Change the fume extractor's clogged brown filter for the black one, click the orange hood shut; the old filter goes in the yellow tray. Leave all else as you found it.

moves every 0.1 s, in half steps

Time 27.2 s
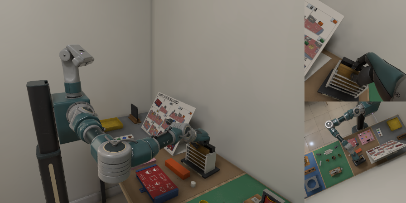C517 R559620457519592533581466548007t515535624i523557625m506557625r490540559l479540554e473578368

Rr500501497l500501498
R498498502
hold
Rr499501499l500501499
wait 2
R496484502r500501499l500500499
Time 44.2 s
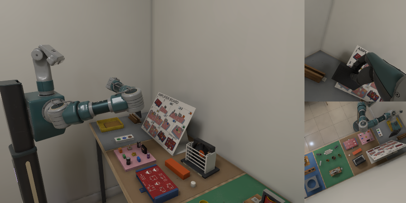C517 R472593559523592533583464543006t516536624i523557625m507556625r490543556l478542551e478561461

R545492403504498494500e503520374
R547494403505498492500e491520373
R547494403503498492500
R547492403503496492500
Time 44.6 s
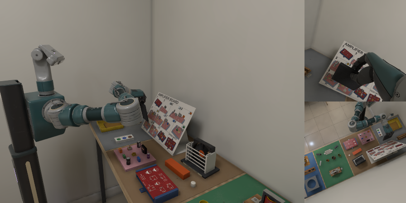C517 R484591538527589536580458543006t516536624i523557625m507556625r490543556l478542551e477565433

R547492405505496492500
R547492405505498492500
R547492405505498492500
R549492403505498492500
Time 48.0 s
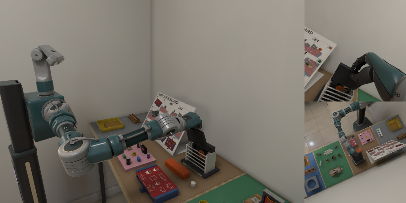C517 R549593449539578548568440542005t516536624i524557625m507556625r490543556l478542551e440584382

R497502510492498495500
R499506518485498491500
R499508516487498491500
R495508510492498493500
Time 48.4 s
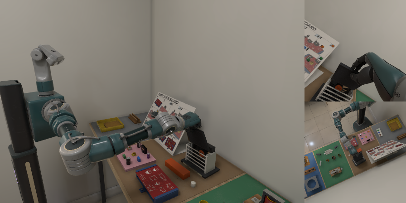C517 R549594452542580543564440548005t516536624i524557625m507556625r490543556l478542551e441583382

R496510502
R496510500
R494506504
R491500507502500500500
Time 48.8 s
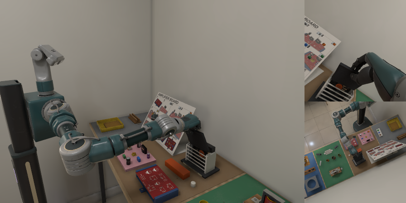C517 R549597452543580542563440549005t516536624i524557625m507556625r490543556l478542551e441583382

R496500504504500502500
R500502496508500505500
R501504492508500505500
R499504490506500504500
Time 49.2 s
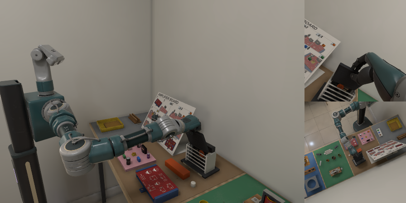C517 R549598451541579546565440546005t516536624i524557625m507556625r490543556l478542551e441584382

R493504491
R488504495500500502500
R500500502493502508500
R513494511487500517500
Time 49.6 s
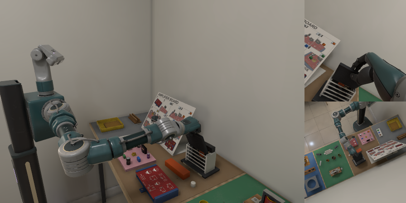C517 R549599450538581545567442546005t515536624i524557625m507556625r490543556l478542551e441583382

R524490522482498525500
R528490524480500527500
R528492522480500527500
R527494520482500525500
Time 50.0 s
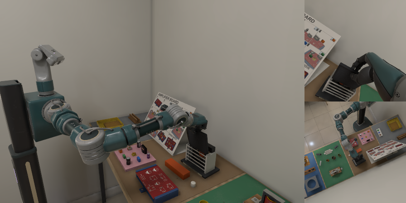C517 R555598454521592533576463553005t515536624i524557625m507556625r490543556l478542551e453578391

R519496515487500517500
R509498509491500509500
R500496502496502504500
R496496502
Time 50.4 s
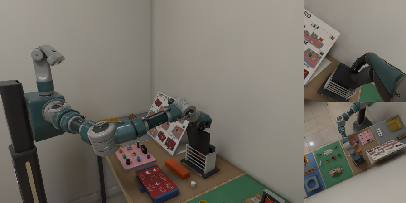C517 R557598456512596527579475555005t515536624i524557625m507556625r490543556l478542551e459576397

hold
hold
R498518502502500498500t501515495i498495499m499492496
R500538502502500496500t501514495m499493496
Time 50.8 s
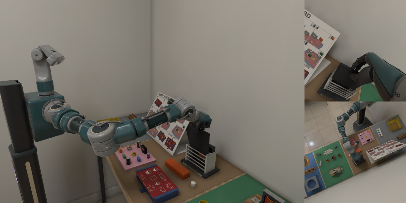C517 R557599456513595527579474555006t516536624i524557625m506556625r490543556l478542551e458576397

R500550500502500494500i499496499m499493497
R500550502502500494500t501513496
R498548502502500494500
R498548502502500494500t501512496m500493497
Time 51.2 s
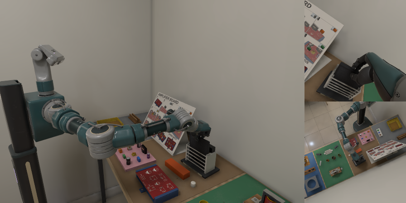C517 R558611457516594529578470555006t516536624i524557625m506556626r490543556l478542551e457577395

R498540500502500494500
R498532500
R498524502
R498518502
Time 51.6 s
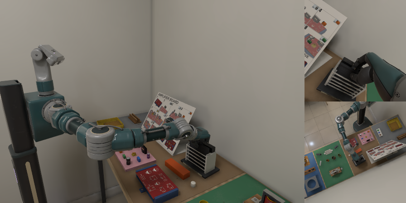C517 R559619457518594530577468554006t516536624i524558625m506556626r490543556l478542551e456578395

R498508502
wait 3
Rt500508498i499496499m499495498
R496498500t500503499i500499499m500498499
R494498500t500499500i500501500m500501500
